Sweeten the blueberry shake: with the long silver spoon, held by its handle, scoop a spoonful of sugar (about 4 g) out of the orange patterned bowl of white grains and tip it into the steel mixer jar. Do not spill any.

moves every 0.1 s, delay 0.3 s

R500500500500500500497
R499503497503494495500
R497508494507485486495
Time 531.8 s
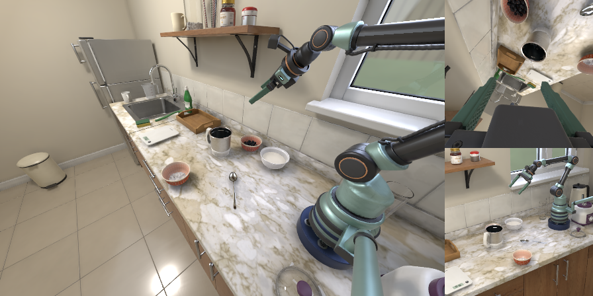C536 R536544385461567563442536427080

R495513490510476479500
R494517487513469474497
R494518486515465472500
R493519485515463471497
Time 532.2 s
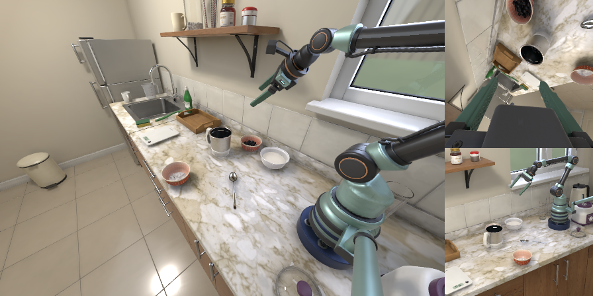C536 R535547383460569561467551421074

R493518486515463472500
R493518486515462473497
R493518485516462473500
R493519485516461474497
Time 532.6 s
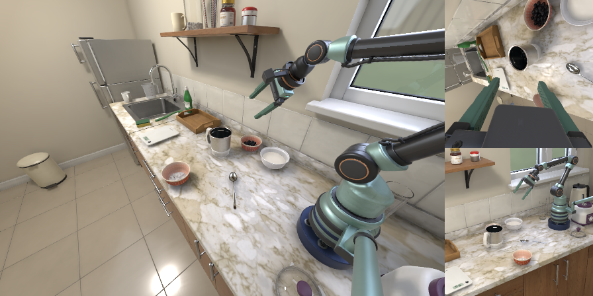C536 R532554378460573555527567431068

R493518485516461475500
R493518485515460476497
R493518485515460476500
R493518486516459477497
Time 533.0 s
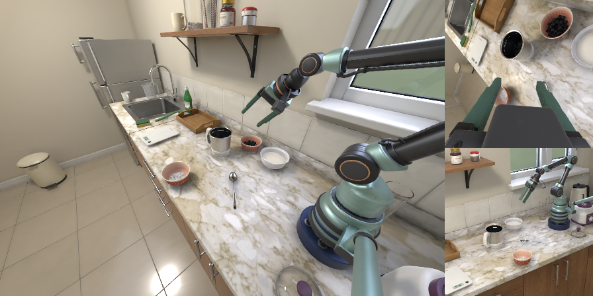C536 R529563371459578548585552488062

R493518486516458478500
R493518485515458479497
R493519485515458479500
R493519486514458480497
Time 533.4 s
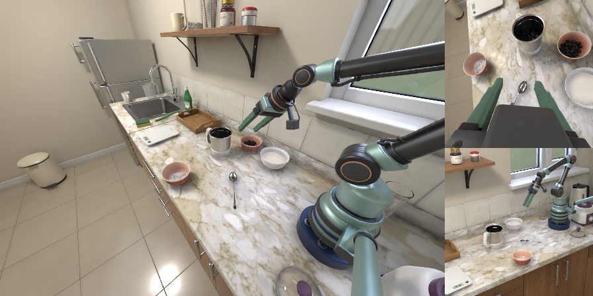C536 R527570365460581542587520545056

R493519486513457480500
R493519486513457481497
R493519486512456482500
R493520485512456482497
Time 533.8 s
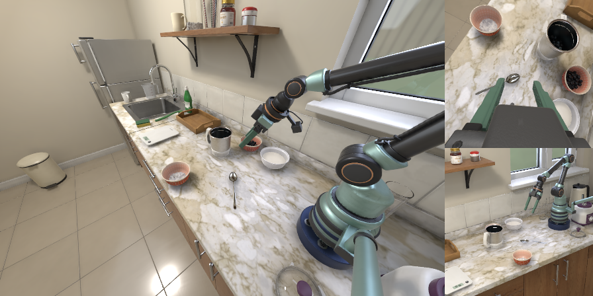C536 R523580358462587533534480592050

R493521485511455483500
R493522486511455484497
R493523486511455486500
R494524485511454487497
